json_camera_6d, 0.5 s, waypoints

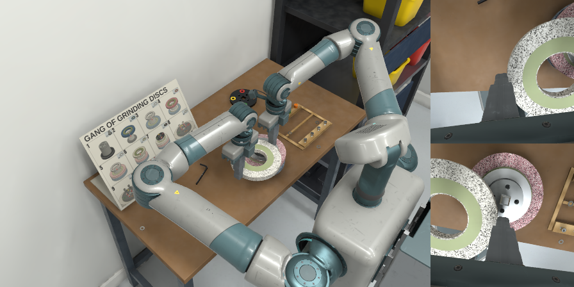R 203 -4 1546, 4 66 75, 64 -59 49, 0. L 77 104 1449, -1 70 71, 64 -54 54, 0. Base. Camera 1275, -2 -68 -73
{"right": {"position": [0.203, -0.004, 1.546], "rotation": [-0.766, -0.462, 0.446, 0.641, -0.590, 0.490], "gripper": 0.000}, "left": {"position": [0.077, 0.104, 1.449], "rotation": [-0.767, -0.458, 0.449, 0.641, -0.542, 0.543], "gripper": 0.000}, "base": [0.000, 0.000, 0.000]}

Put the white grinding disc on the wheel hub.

{"right": {"position": [0.229, -0.066, 1.602], "rotation": [-0.766, -0.465, 0.445, 0.643, -0.569, 0.512], "gripper": 0.000}, "left": {"position": [0.118, 0.032, 1.513], "rotation": [-0.763, -0.464, 0.450, 0.646, -0.569, 0.509], "gripper": 0.000}, "base": [0.000, 0.000, 0.000]}
